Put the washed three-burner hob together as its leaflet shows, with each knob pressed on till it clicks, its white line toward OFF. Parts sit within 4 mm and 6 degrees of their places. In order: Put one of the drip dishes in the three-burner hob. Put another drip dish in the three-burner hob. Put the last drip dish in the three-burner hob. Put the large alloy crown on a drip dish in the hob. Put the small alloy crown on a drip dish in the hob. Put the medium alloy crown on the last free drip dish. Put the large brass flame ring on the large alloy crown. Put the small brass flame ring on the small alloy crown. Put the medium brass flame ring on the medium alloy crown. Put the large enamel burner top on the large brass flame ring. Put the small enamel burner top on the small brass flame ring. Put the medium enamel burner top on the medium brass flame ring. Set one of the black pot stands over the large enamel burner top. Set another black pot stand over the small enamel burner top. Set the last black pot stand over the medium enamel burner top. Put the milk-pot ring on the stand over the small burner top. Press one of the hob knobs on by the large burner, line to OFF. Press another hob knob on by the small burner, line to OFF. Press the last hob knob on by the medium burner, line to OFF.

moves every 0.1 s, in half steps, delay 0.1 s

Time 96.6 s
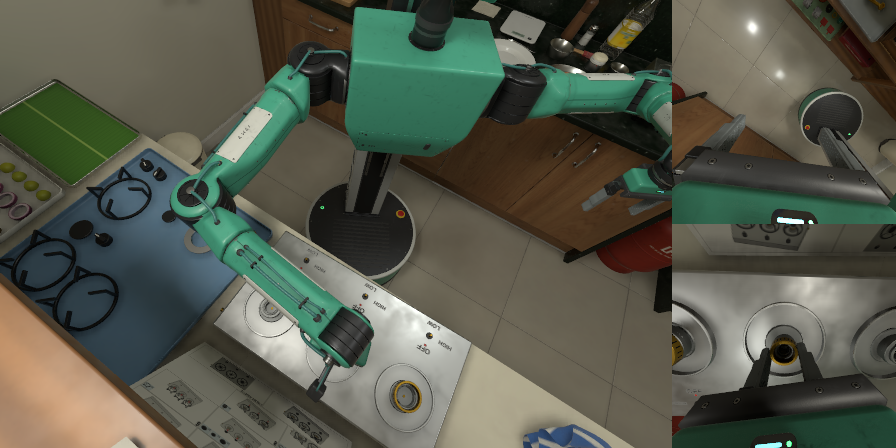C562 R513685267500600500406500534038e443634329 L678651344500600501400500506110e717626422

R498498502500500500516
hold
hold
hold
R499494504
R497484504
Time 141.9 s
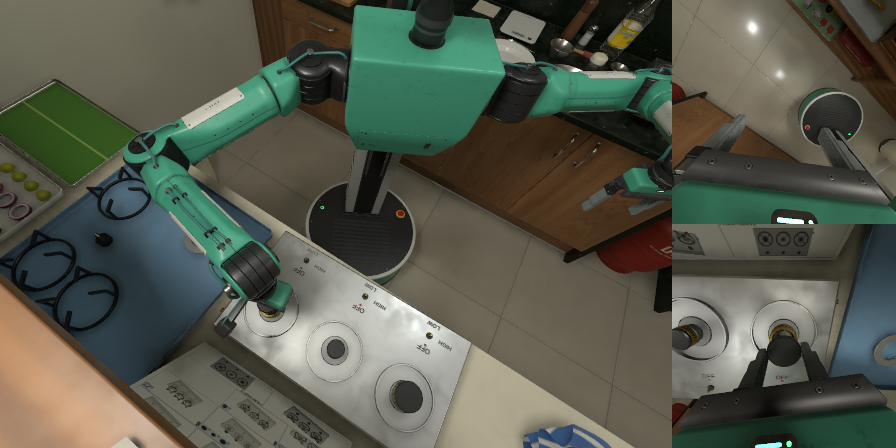C562 R474676290500600500406500534048e413638358 L678651344500600501400500506110e717626423

R500522502
R498514502
R498510502
R500508502
R500506502
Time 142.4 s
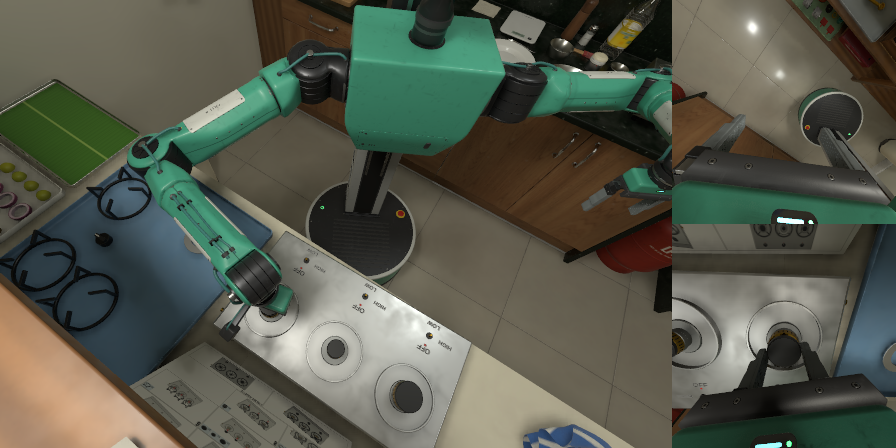C562 R474682290500600501406500534048e413640359 L678651344500600501400500506110e717626423

R500504502
R500502502
hold
hold
R498500502500500500515
hold
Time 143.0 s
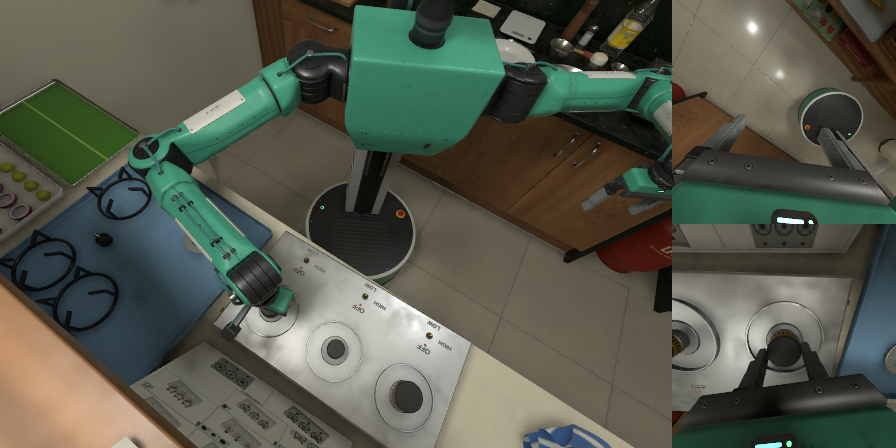C562 R474683290501600501406500534048e413640359 L678651344500600501400500506110e717626423

hold
R500498502
R499490504e500492498
R495478503e498484498
R481466505500498500500
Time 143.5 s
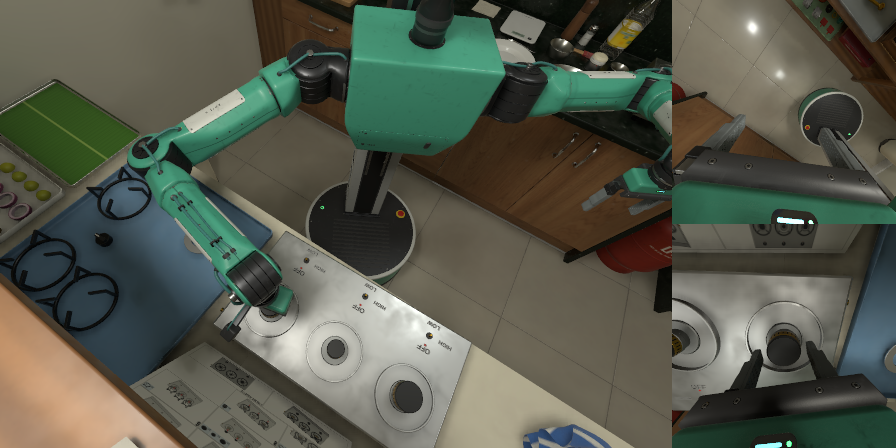C562 R474681290500600501406500534063e413639359 L678651344500600501400500506110e717625423

R458462509500494500500
R431466515500492500465
R405480521500490500500
R393492523500486500500
R389500522500486500500
